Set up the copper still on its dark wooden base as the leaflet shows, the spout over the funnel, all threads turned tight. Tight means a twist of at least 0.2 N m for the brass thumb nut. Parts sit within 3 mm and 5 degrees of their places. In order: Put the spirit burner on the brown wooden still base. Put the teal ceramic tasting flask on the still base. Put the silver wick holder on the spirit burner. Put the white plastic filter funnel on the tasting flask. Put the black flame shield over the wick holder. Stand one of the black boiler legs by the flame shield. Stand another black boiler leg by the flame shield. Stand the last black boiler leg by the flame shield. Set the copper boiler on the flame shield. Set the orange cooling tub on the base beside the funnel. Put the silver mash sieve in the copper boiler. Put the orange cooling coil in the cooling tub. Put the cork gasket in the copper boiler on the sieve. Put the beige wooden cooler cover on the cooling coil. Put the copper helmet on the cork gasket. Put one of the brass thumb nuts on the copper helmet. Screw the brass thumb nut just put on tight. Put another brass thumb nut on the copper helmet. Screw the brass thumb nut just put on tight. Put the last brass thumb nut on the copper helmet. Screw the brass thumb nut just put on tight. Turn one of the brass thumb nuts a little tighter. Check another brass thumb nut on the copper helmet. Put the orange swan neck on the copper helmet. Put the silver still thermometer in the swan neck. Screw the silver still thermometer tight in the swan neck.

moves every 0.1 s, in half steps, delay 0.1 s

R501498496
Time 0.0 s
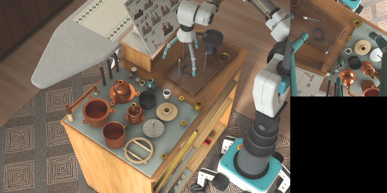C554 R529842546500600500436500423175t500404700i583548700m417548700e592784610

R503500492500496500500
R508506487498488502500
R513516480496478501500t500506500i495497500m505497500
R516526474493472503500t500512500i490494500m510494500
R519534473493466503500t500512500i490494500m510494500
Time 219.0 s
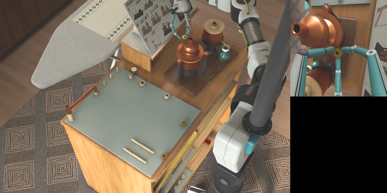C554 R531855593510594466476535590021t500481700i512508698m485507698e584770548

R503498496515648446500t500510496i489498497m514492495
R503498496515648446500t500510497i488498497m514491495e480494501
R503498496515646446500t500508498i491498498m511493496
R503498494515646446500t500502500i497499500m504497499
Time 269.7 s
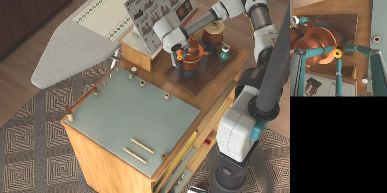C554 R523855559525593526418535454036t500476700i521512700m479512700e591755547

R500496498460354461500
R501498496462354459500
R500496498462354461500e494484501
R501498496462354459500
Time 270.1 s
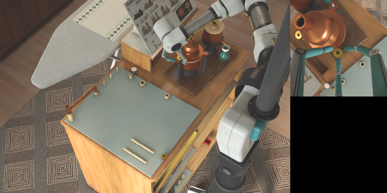C554 R523855559525593526484530406036t500476700i521512700m479512700e590752548

R500496498460354461500
R501498496460352459500
R501498496460352459500t500503500i498499500m502498500
R501498496462354461500t500509500i493496500m507495500e494480501
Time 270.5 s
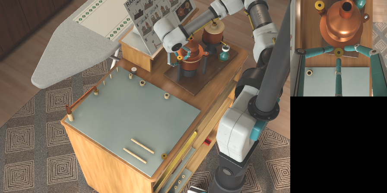C554 R524855559525593526561505421035t500477700i521512700m480512700e589750548

R498496498464362463500t500502499i498499499m502498499
R500496498474400473500t500506498i492495498m508496498
R500496498488452486500t500501500i500499500m503499500
R501496496505520505500t500498501i501500501
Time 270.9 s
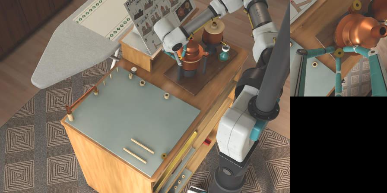C554 R523855559525593526594484470024t500482699i517511699m485508699e588747548

R501498496521576522500t500501500i497497499m502499499
R500498498531614532500t500506498i491494497m508496497e510514500
R500498498536634537500t500509497i488493496m510494496
R500496498538642539500t500507498i490495497m508493497
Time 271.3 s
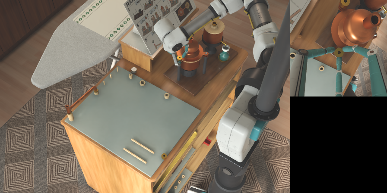C554 R523855559525593526570501428021t500483699i516508699m487510699e589749548

R500498498538644541500t500506498i491496497e510516500
R500496498540646541500i491497497m506492497
R500498498540646541500
R500496498540648539500i492498498
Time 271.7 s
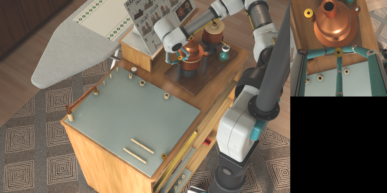C554 R523855559524593526497527404021t500482699i515508698m488510698e590752548

R500496498540648539500e506518499
R501496496540648539500i494498499m505491498
R503496496540646541500e506512499
R503496496540646541500
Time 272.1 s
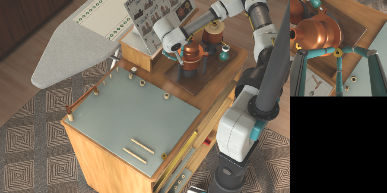C554 R523855559525593526426535443021t500482699i514509698m487509699e591755547

R503496496540646541500
R501496496540648539500t500508498i496496499m507492497
R501498496540648539500e504514499
R501498496540648539500i496494499m509491496
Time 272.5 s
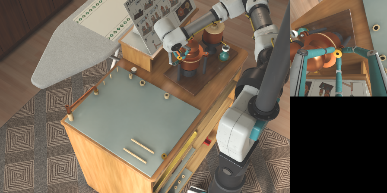C554 R523855559525593525404520521021t500483699i514509698m486509699e592757547

R501498496540646541500
R501498494540646541500t500509497i493494498m511490495
R501498494540646541500t500510497i491494497m512488494e509518497
R501498494540646539500i490494496m513487493
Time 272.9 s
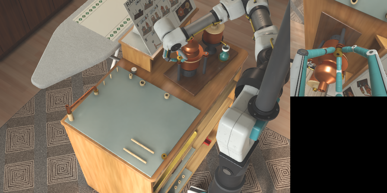C554 R523855559525594526447491584020t500484698i514508699m486510699e593760547

R499498496540646539500t500507498i493495497m510489495
R499496496540646539500t500502499i497498499m503496498e509516497
R499496496538640539500t500499500i501500500m499500500
R499496496530604529500t500498501i501500500m498500500
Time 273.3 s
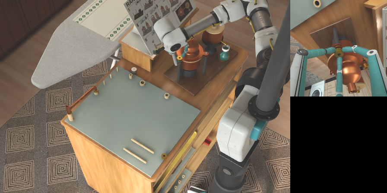C554 R523855559525594525525469592022t500483698i515509699m486512700e593762547

Rt500498501i501501500m498500500
R501498496509526508500t500497500i502501500m498499500
Rt500496500i503502500m497501500
hold
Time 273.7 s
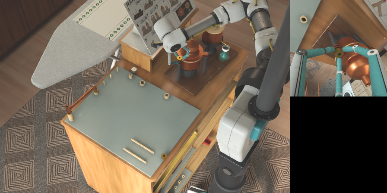C554 R523855559525593526550465579028t500480698i518510699m483512700e594763546

Ri502501500m497501500
R500496498498494498500t500498501i502501501m497500500
R500496498488456488500
R500498498478414476500e500488502
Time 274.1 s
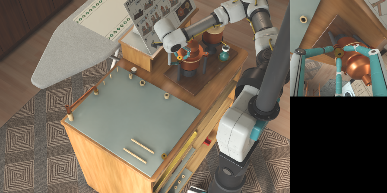C554 R523855559525593526545465582035t500477699i520512700m479513700e594763546

R501498496469380466500t500499500
R501498496464364462500
R501498496462356461500e495478503
R500496498460354461500
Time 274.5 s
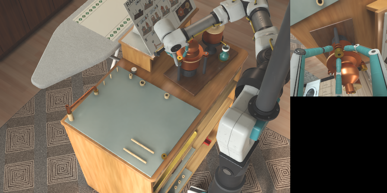C554 R523855559525593526477479595036t500476699i521512700m479513700e593761547

R500496498460354461500
R502496498462354459500
R500498498462354459500
R500498498462354459500e498484502
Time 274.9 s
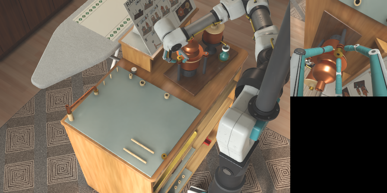C554 R524855559525593526415508551036t500476699i521512700m479513700e593758547

R500498498460354459500
R500498498460354459500
R501498496460354459500e498482502
R501498496462354459500
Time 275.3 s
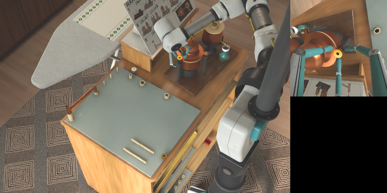C554 R524855559525593526409532473036t500476699i521512700m479513700e591756547

R501496496462354461500
R501498496460354459500e496480501
R500496498460354459500
R500498498460354459500
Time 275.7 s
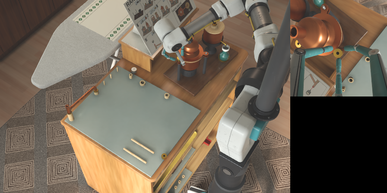C554 R524855559525593526464533413036t500476699i521512700m479513700e590753548

R500496498462352461500e494484501
R501498496462352461500
R501496496462352461500
R501496496462354459500t500502500i497498499m503498499
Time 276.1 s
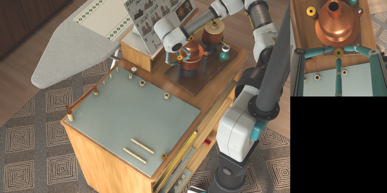C554 R524855559525593526544513411036t500476699i521512700m479513700e589750548

R501496496460354459500t500508500i495497499m508495499e492482501
R501496496464362462500t500511500i495497500m509494500
R501498496474400473500t500504500i496498500m504498500
R500498498488452488500t500499500i500501500m499501500
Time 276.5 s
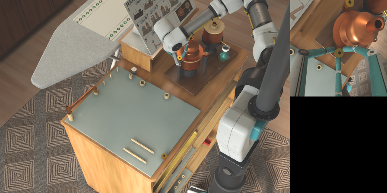C554 R523855559525593526592486463024t500483700i517510700m484508700e588748548

R502498498505520505500t500504498i494496497m508498497
R500498498521576520500t500510497i490492496m513494496
R500498498531614532500t500509498i491494497m511494497e504512501
R500496498536634537500t500509498i489495497m510492497
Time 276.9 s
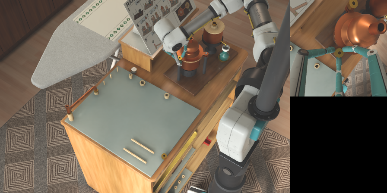C554 R523855559525593526581494442022t500483699i516508699m486510699e588749548

R502496498538642539500t500509497i487496496m510491496
R502496498540646541500t500510497i485495496m511489496
R502498498540646541500t500512496i484495495m513488495e508516499
R502498498540646539500m514488494
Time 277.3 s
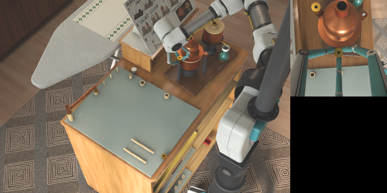C554 R523855559525593526517522404021t500483700i515508699m486509699e590751548

R502498498540646539500t500513495
R502498498540648539500
R503498496540648541500i487495496m513487494e506514499
R503496496540648541500
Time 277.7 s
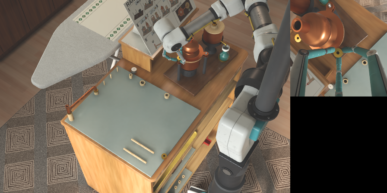C554 R523855559525594525440535428020t500483699i513509697m486509699e591754548

R501496496542646539500
R500496498542646539500i490494498
R500496498540646539500t500512496i493494499m513489495
R502498498540648539500t500513496i492493499m515488494e511518498
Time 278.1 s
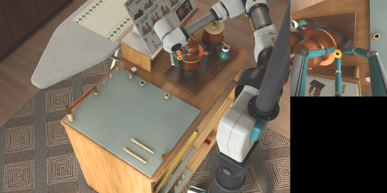C554 R523855559525593526403525501020t500483699i512510697m485508699e592757547

R502498498540648539500i492492498
R503498496540648539500t500512496i493492498m513489494
R501498496542646539500t500513496i490491497m514487493e504512499
R501498496542646539500t500512496
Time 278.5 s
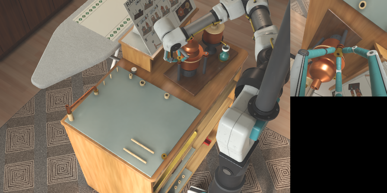C554 R524855559525594525432498573020t500484699i513510698m486509700e593759547

R501498496542646539500
R501498496540646541500t500509497i491493497m510489495
R500498498540646541500t500503500i497498499m503496499e509518497
R500498498538640539500t500499501i500500499m499500500
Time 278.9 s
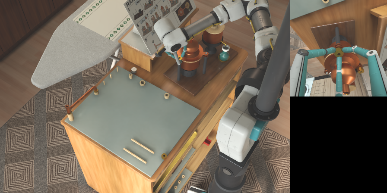C554 R524855559525594525506473596021t500485698i514510699m486510700e594762547

R500498498530604527500t500498501i500501499m498500500
Rt500498500i501501500
R500498498509526508500t500498500i501501500m498500500
Rt500495500i505503500m494503500
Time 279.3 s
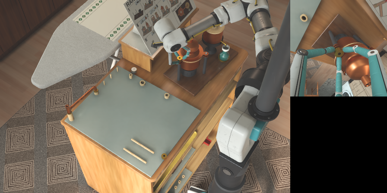C554 R524855559525593526549465580026t500481699i516511699m484510700e594763546

Rt500494500i505502500m494502499
Ri503501500m496501499
R499498496498494498500t500499500i501499500
R499498496488456488500
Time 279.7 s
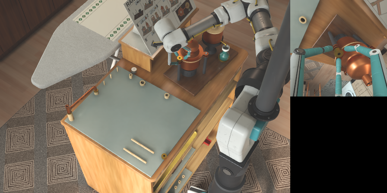C554 R524855559525593526550465579036t500475699i520513699m479512699e594763546

R501498496478414476500e498488502
R501498496469380466500
R501496496464362462500
R501498496462356461500e493480503
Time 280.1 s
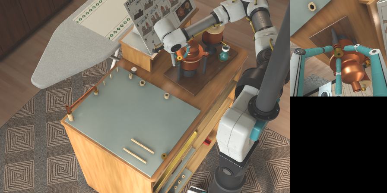C554 R524856559525593526498474596036t500476699i521512699m479512699e593762547

R498496498460354461500
R501498496460354459500
R501498496460354459500
R501498496462354459500e498486502
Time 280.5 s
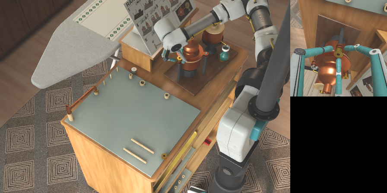C554 R524855559525593526426501568036t500476699i521512699m479512699e592759547

R500498498462354459500
R499498496462354461500
R501496496460354459500e498482502
R501496496460354459500
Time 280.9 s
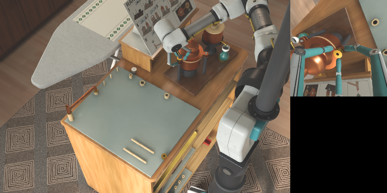C554 R523856559525593526404527494036t500476699i521512699m479512699e592757547

R500496498460354459500
R500498498460354459500e496482501
R500498498460352459500
R500496498462352461500
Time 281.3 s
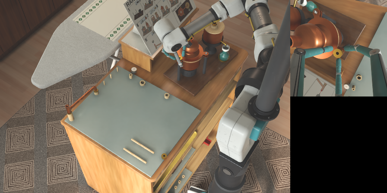C554 R523856559525593526446535424036t500476699i521512699m479512699e590754548

R501498496462354461500e496478501
R501498496462354461500
R501496496462354459500
R499496496462352459500
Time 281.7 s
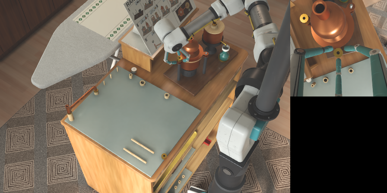C554 R523856559525593526524520405036t500476699i521512699m479512699e589751548

R501498496460352459500t500502500i499499500m502499500
R500496498460354459500t500507500i494496500m507496500e492484501
R500498498464362462500t500503500i499499500m501499500
R500496498474400473500t500504499i494497499m506496498
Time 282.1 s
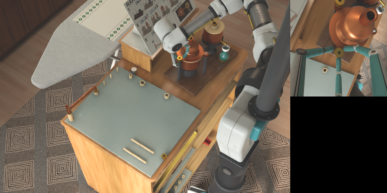C554 R523856559525593526586491450026t500481699i517510699m483510699e588748548

R501496496488452488500t500508498i489494497m512493496
R501496496505520505500t500512497i484491495m516491495
R501498496521576522500t500508498i488492496m512494497e502510500
R498498498531614532500t500506498i491494497m508495497
